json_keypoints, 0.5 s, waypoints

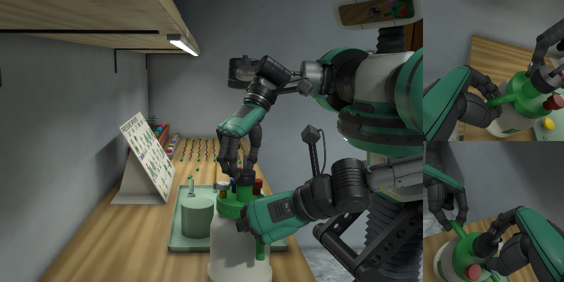R 426 118 257, -2 0 -100, 87 49 -2, 34, tips 8 20 124, 23 70 125, 7 68 124, -10 43 56, -22 42 51. L 412 196 180, -9 -81 -58, -99 -1 17, 10, tips 14 -34 123, 23 -59 125, 5 -60 124, -10 -43 55, -22 -42 50. Base. Camera 622 859 474, -17 -96 -20, -98 17 1
{"right": {"points": [427.8, 118.8, 377.2, 402.6, 105.1, 257.6, 449.4, 131.7, 256.8], "thumb": [8.1, 20.0, 123.6], "index": [23.4, 69.6, 125.1], "middle": [6.8, 68.2, 124.4], "ring": [-10.4, 42.9, 56.1], "little": [-22.2, 42.2, 50.7]}, "left": {"points": [422.9, 293.6, 249.1, 397.0, 196.4, 182.0, 426.5, 196.6, 177.0], "thumb": [13.8, -34.5, 123.5], "index": [22.9, -59.2, 125.4], "middle": [4.9, -59.5, 124.5], "ring": [-9.9, -43.1, 55.4], "little": [-22.0, -42.4, 50.4]}, "base": [0.0, 0.0, 0.000]}

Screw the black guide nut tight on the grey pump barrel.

{"right": {"points": [428.8, 117.8, 378.0, 410.6, 112.2, 258.3, 443.5, 122.8, 257.8], "thumb": [23.6, 47.8, 116.5], "index": [21.7, 57.6, 122.1], "middle": [6.3, 60.9, 122.1], "ring": [-9.7, 42.3, 56.0], "little": [-21.6, 41.4, 51.4]}, "left": {"points": [424.5, 295.2, 248.3, 403.2, 197.9, 180.6, 422.9, 198.0, 177.2], "thumb": [20.6, -63.8, 110.6], "index": [20.5, -42.1, 118.5], "middle": [4.9, -45.4, 117.4], "ring": [-10.1, -42.6, 55.9], "little": [-21.5, -41.9, 50.8]}, "base": [-0.2, -0.3, -0.001]}
